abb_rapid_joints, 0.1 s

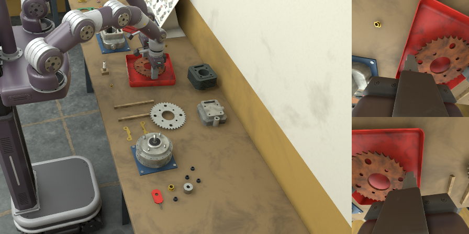R joints -24 65 15 56 -1 46 25, 537 21 43, -1 -2 -100, 1 -100 2, 0. L joints -1 53 23 68 -2 35 2, 541 190 46, 0 2 -100, 0 -100 -2, 0. Torso joints 798. Base. Camera 61 -1376 1199, 29 66 -69, 94 -32 9
T_ROB_R: MoveAbsJ [-24.2,64.7,14.6,55.5,-1.2,46.2,24.6], vmax, fine, tool0;
T_ROB_R: g_MoveTo 0.0;
T_ROB_L: MoveAbsJ [-0.5,53.1,23.1,68.0,-2.2,35.4,2.4], vmax, fine, tool0;
T_ROB_L: g_MoveTo 0.0;
Set_torso [798.1];
Set_base [0.0,0.0,0.0];

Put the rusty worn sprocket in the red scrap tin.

T_ROB_R: MoveAbsJ [-24.3,67.2,14.5,53.7,0.2,44.3,23.7], vmax, fine, tool0;
T_ROB_L: MoveAbsJ [-0.7,55.6,23.3,66.5,-0.4,33.9,1.0], vmax, fine, tool0;
Set_base [-0.1,-0.1,0.0];
